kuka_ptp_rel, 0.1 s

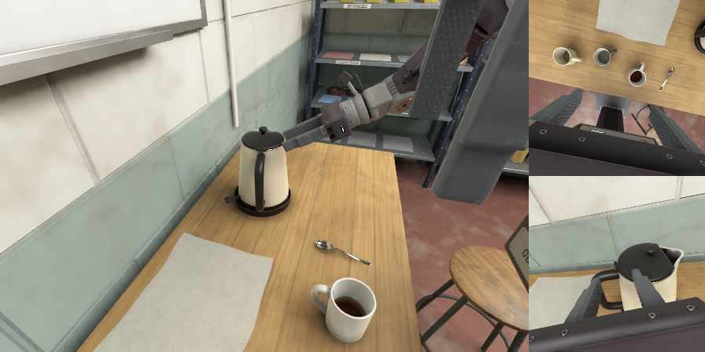R joints 30 36 112 -63 -42 34, 597 -316 246, 87 19 -46, 21 -98 -1, 50. L joints -20 25 40 0 115 20, 402 63 469, 0 0 -100, 0 -100 0, 110. Torso joints 760. Camera 469 269 555, 26 -78 -57, -95 -31 -1

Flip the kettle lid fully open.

R: PTP_REL {A1 0.55, A2 0.82, A3 -2.68, A4 0.28, A5 0.94, A6 1.54}
